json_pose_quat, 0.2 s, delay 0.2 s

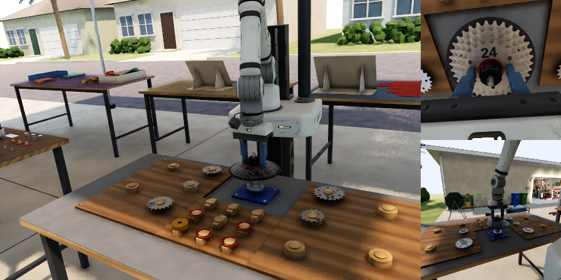R 500 89 105, 0 0 -100, -20 -98 0, 51. Base. Camera 1446 383 514, -86 -40 -32, -39 92 -9
{"arm": {"position": [0.500, 0.089, 0.105], "rotation": [0.001, -0.995, 0.101, -0.002], "gripper": 0.051}, "base": [0.000, 0.000, 0.000]}

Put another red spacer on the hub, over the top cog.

{"arm": {"position": [0.500, 0.089, 0.119]}}
